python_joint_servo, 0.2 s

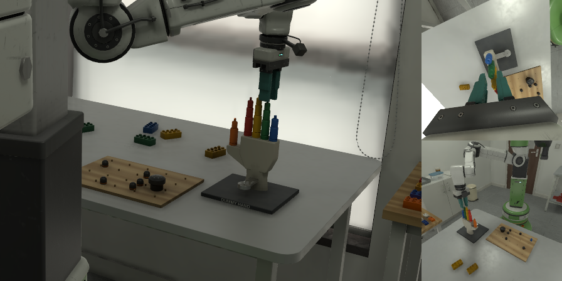R joints 70 105 -103 98 104 -75 -37, 822 -286 265, 0 0 -100, -88 47 0, 24. Torso joints 414. Base. Camera -857 -366 651, 95 12 -29, 15 -99 6
arm.servo_j([1.220, 1.839, -1.805, 1.708, 1.812, -1.308, -0.653])
arm.gripper.move(0.024)
torso.move(0.414)
base.move(0.000, 0.000, 0.000)

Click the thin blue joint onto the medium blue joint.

arm.servo_j([1.220, 1.887, -1.752, 1.758, 1.854, -1.341, -0.615])
